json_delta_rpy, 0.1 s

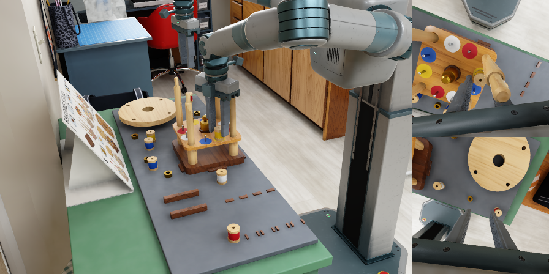R 517 -313 213, 0 0 -100, 21 -98 0, 45. L 543 96 135, 0 0 -100, -49 87 0, 38. Base. Camera 917 1204 749, -25 -84 -48, -95 31 -5

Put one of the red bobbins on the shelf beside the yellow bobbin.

{"left": {"position": {"x": 0.1, "y": 0.0, "z": 10.0}}}
